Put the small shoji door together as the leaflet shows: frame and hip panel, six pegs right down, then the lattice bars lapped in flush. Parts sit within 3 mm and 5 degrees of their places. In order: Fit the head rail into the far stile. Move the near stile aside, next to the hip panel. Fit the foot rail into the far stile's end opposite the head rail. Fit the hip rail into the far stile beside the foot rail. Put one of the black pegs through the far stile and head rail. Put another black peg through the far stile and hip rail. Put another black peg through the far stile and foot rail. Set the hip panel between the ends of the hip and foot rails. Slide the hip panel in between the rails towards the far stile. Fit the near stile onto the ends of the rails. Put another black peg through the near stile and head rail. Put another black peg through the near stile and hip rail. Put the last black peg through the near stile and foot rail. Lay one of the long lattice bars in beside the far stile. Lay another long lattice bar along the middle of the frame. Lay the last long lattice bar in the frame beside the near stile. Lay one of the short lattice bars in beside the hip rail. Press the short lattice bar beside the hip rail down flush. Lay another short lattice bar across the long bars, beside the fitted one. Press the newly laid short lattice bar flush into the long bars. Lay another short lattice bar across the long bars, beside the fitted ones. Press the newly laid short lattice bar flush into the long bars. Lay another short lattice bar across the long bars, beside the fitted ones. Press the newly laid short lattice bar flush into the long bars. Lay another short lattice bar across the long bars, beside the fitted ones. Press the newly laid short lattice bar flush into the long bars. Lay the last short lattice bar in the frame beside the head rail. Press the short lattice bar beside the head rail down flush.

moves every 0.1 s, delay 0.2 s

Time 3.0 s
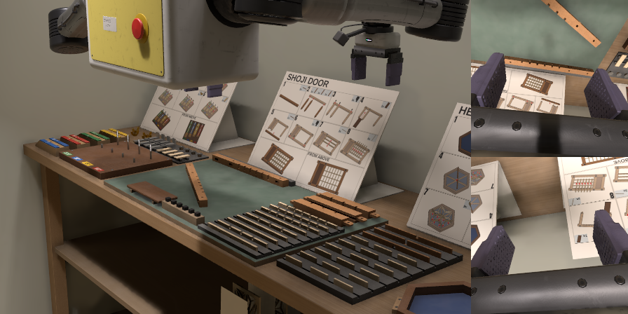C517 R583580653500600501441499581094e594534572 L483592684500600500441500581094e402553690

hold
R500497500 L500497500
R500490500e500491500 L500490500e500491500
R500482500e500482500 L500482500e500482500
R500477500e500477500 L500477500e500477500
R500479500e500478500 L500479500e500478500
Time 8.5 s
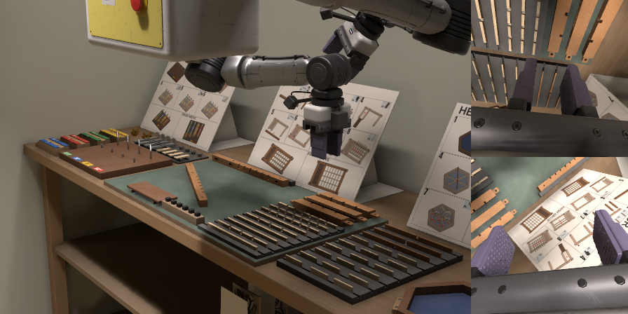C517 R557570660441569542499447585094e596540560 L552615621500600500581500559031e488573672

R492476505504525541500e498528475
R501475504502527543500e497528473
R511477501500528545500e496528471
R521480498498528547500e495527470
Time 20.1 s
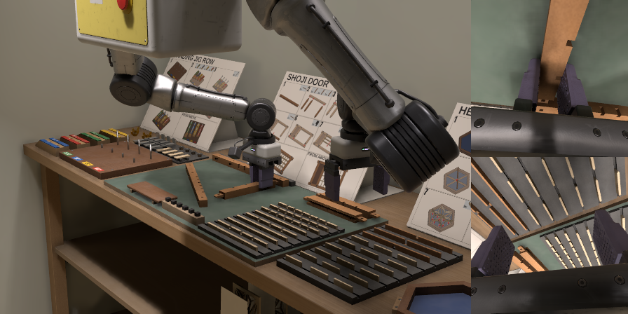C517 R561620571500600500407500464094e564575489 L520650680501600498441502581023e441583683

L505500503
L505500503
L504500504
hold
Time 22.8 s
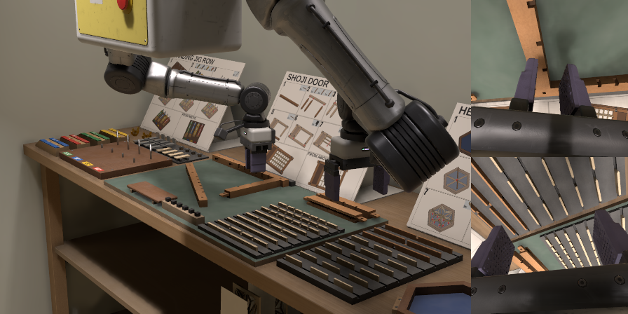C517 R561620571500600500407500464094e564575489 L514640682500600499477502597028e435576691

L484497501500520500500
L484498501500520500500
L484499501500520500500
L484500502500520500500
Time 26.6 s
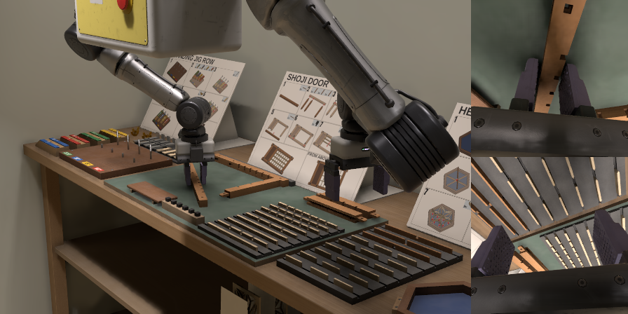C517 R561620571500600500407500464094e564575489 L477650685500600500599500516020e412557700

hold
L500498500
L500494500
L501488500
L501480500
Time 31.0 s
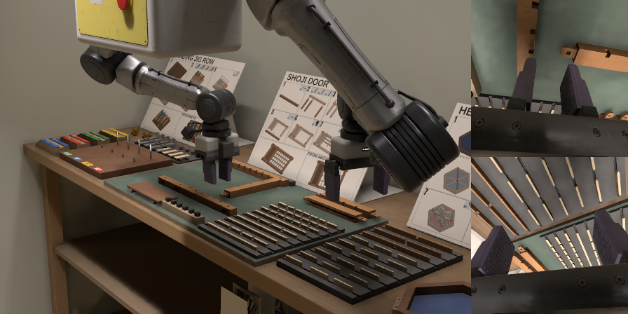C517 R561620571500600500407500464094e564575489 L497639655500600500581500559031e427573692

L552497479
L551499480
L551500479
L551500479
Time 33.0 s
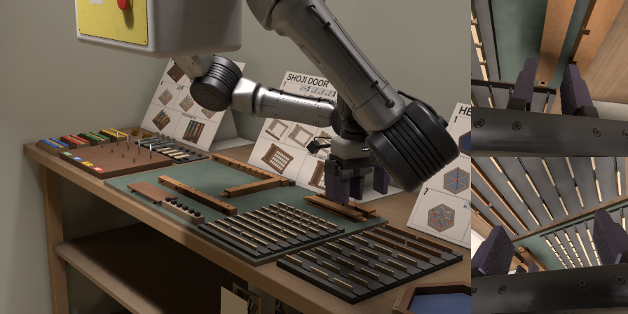C517 R561620571500600500407500464094e564575489 L566643627500600500581500559031e492581657

L501519498
L500517499
L500510501
hold
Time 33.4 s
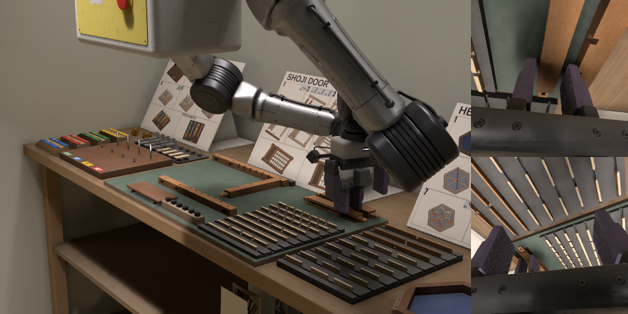C517 R561620571500600500407500464094e564575489 L566649627500600500581500559031e492582654

hold
L500499500500501500469
hold
L500500500
hold
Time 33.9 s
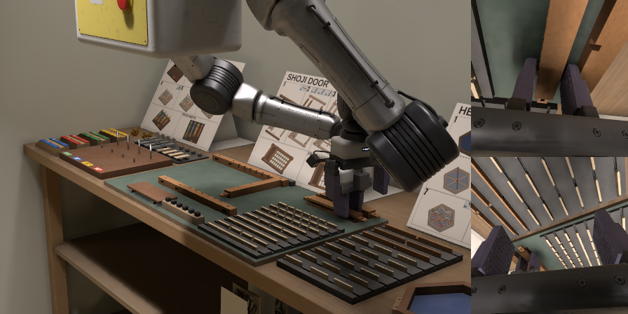C517 R561620571500600500407500464094e564575489 L566650627500600500581500559031e492582654

hold
hold
L500499500
L500495500
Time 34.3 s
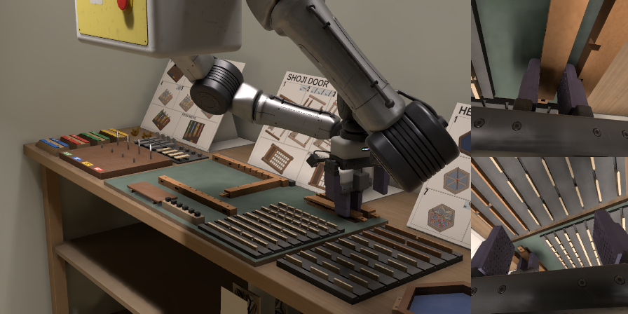C517 R561620571500600500407500464094e564575489 L566650627500600500581500558023e492582654

L500490500
L500483501500499500500
L497478503500498500500
L489478513500494500500
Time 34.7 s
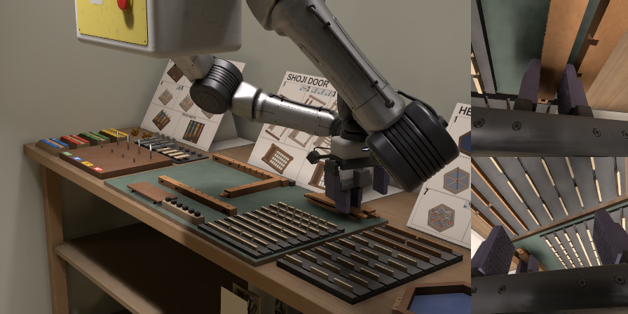C517 R561620571500600500407500464094e564575489 L566646627500600500581500559023e492582656

L480483524500490500500
L471490536500486500500e468502532
L465493542499483500500
L463494545499481501500
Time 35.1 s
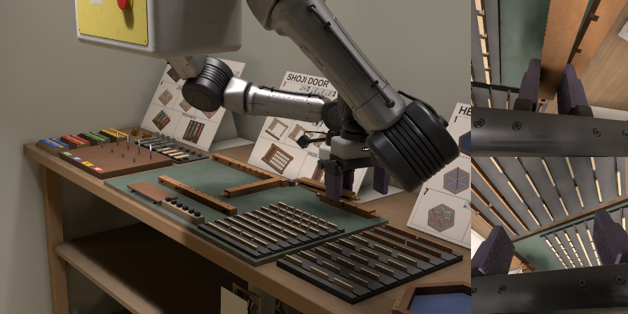C517 R561620571500600500407500464094e564575489 L559639636501600501573499569023e483582666

L463494544500481501500
L464495544500482500500
L463496544500482500500
L463498545500481501500
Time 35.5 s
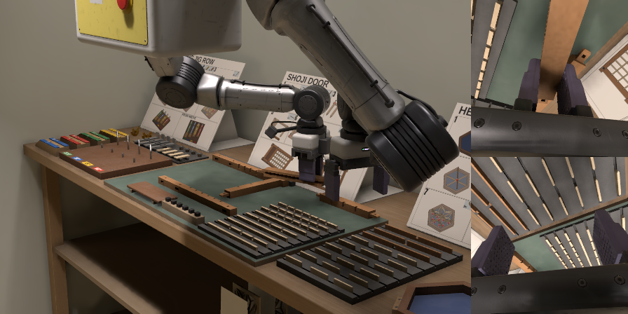C517 R561620571500600500407500464094e564575489 L544636654500600500552500586023e465583678

L463499544500481501500
L464500544500482500500
L463500545501482500500
L463501545500481500500
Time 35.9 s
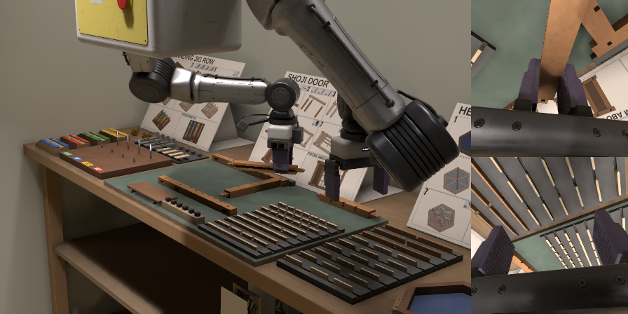C517 R561620571500600500407500464094e564575489 L528636673500600500527500596023e448580686

L463501544500481500500
L463501544500482500500
L463500544500482500500
L463501545500481501500
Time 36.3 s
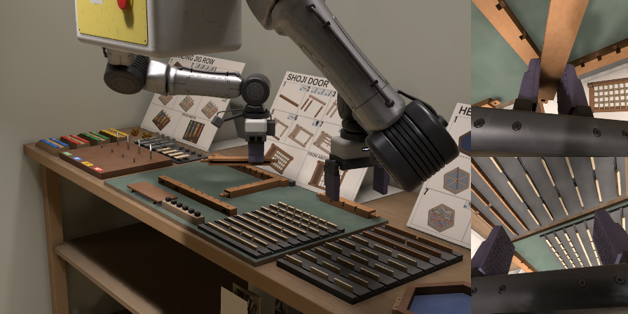C517 R561620571500600500407500464094e564575489 L513636691500600500500500600023e432575691

L463503545501481501500
L464505544501482500500
L464506543500482500500
L464507543500482500500
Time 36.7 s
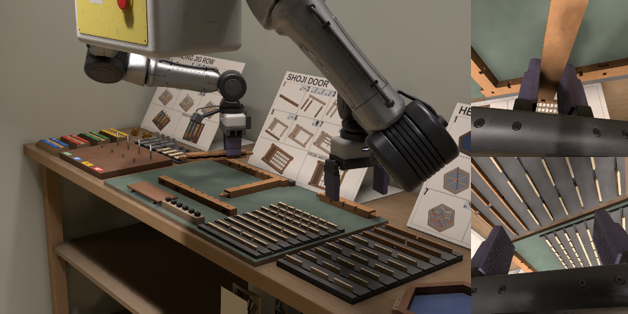C517 R561620571500600500407500464094e564575489 L497637710500600500473500596023e420569694

L465507542500482500500e484487505
L467508539500483500500
L471509535500485500500
L480513524501490500500
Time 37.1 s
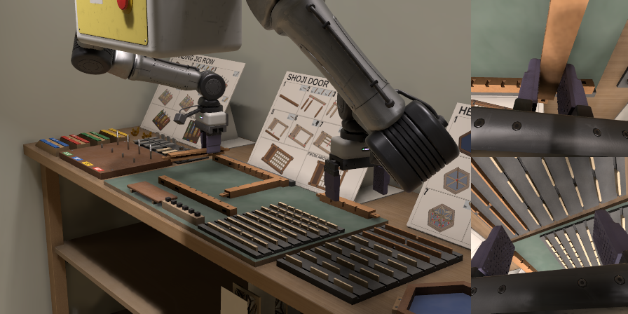C517 R561620571500600500407500464094e564575489 L483640727500600500449500586023e413564696

L489516513501495500500
L497516505
L500512501
hold
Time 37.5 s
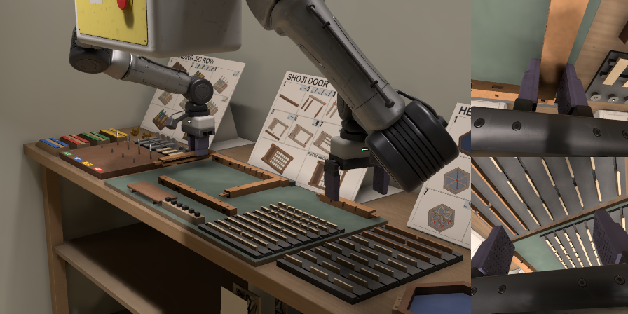C517 R561620571500600500407500464094e564575489 L477646734500600500441500581023e414566695

L500501500
hold
L500500500
hold
L500502500
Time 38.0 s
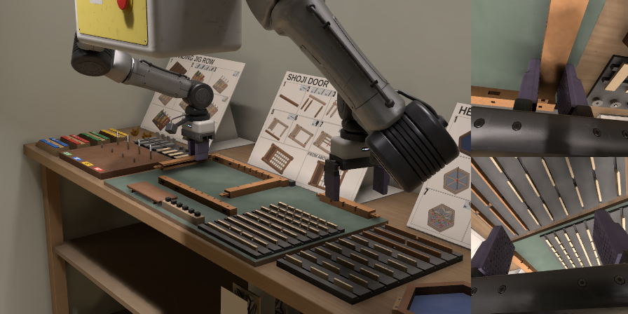C517 R561620571500600500407500464094e564575489 L477648734500600500441500581023e414566695

L501505501
L502506501499500500500
L503505501
L504503502
L504502503
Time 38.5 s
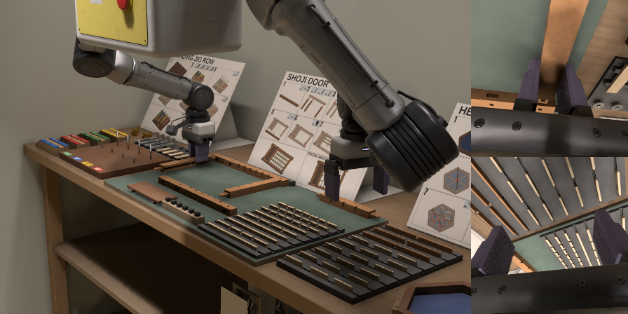C517 R561620571500600500407500464094e564575489 L478649734500600500441500581023e416568694

L504502503
L504501503
L505500503
L505500503
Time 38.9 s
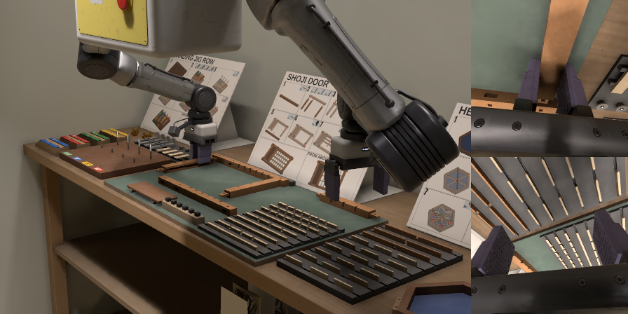C517 R561620571500600500407500464094e564575489 L479650735500600499441500581023e419569694

L505500504
L505500504
L505500504
L504501503
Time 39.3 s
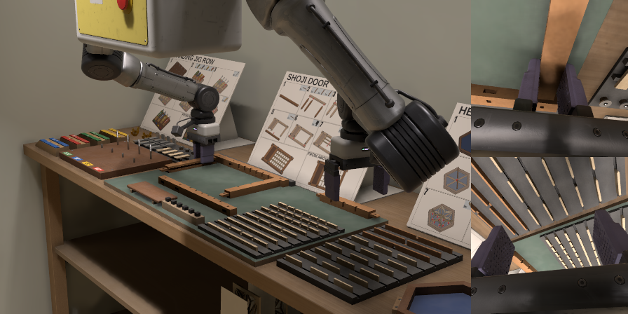C517 R561620571500600500407500464094e564575489 L481650737500600499442501581023e421569694

L503500502
hold
hold
L501500500
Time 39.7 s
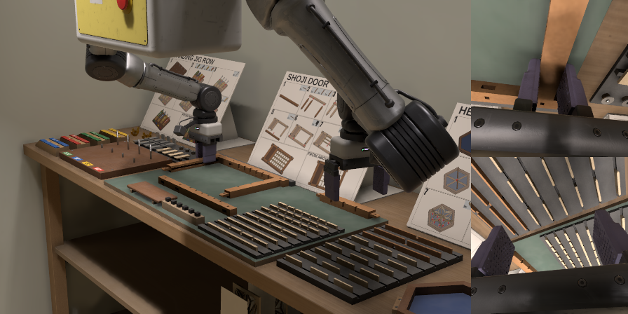C517 R561620571500600500407500464094e564575490 L482650738500600499441500581023e422569695

hold
hold
hold
L500500500
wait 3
L500500500500500500510
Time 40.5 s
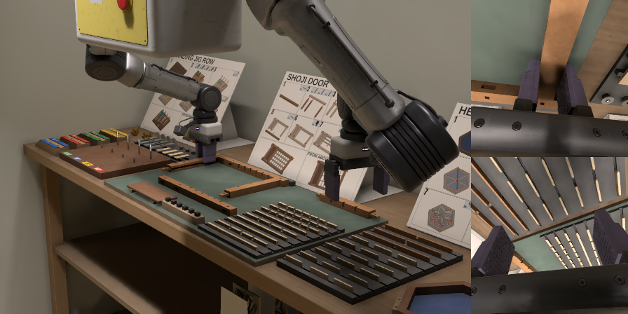C517 R561620571500600500407500464094e564575489 L482650738500600499441500581023e422569695

L500500500500500500509
hold
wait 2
L501497500
L502492500
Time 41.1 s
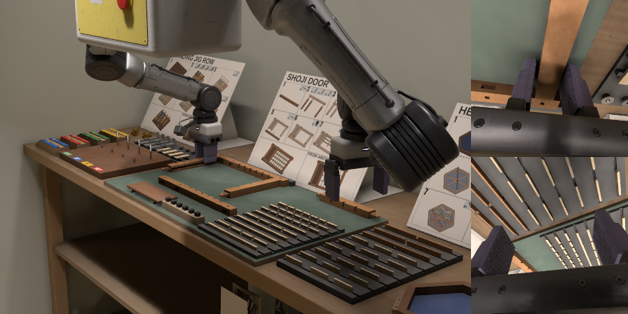C517 R561620571500600500407500464094e564575489 L482650738500600499441500581032e422569695

L504485498500501500500
L507480494500503500500
L516481482500508500500
L527487469500513500500
